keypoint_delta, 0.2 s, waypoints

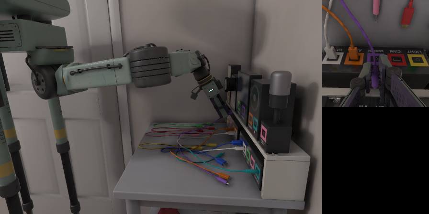R 251 256 819, 48 87 -6, 11 1 99, 9. Base. Camera 350, -1 26 97, 100 4 0

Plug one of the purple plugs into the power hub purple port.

R499491500503499509501499491 B500500500
